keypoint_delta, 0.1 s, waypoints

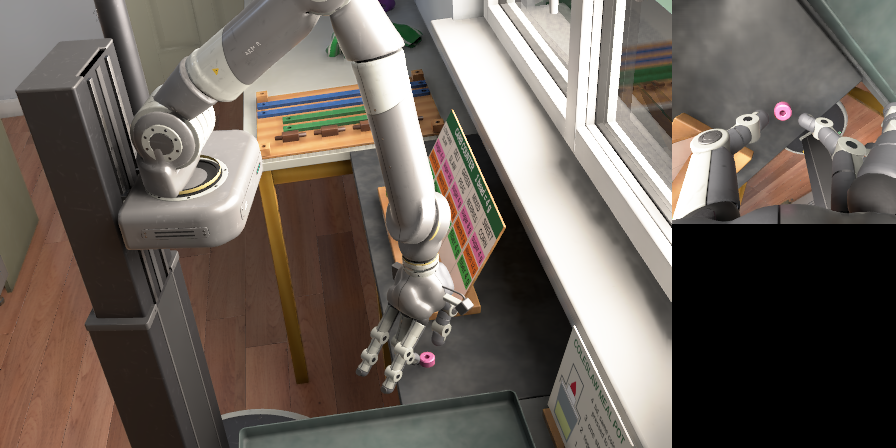R 46 1037 1109, 0 100 0, -74 0 -67, 40, tips 0 -33 176, 30 124 157, 0 31 178, -30 125 157. Camera 1083, -6 56 82, 99 11 0

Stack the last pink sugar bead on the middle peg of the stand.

R501514501495500496502500502t500502500i500500500m500498500r500499500
